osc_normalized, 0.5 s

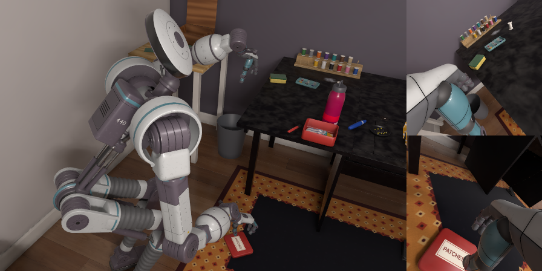R 605 -69 133, 1 0 -100, 99 -10 1, 64, tips 22 15 153, 30 100 155, 6 98 154. L 789 335 870, 0 0 -100, -87 -49 0, 119, tips 21 12 152, 30 -128 154, 5 -128 155. Base. Camera -211 -1102 1643, 38 73 -56, 90 -43 5

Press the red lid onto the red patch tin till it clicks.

[0.000, 0.000, 0.000, 0.000, 0.000, 0.000, 0.20, 0.000, 0.036, 0.000, 0.000, -0.048, 0.000, 0.000, -0.049, 0.000, 0.000, 0.000, 0.000, 0.000, 0.000, 0.000, -1.00, 0.000, 0.000, 0.000, 0.000, 0.000, 0.000, 0.000, 0.000, 0.000, 0.000, 0.000, 0.000]
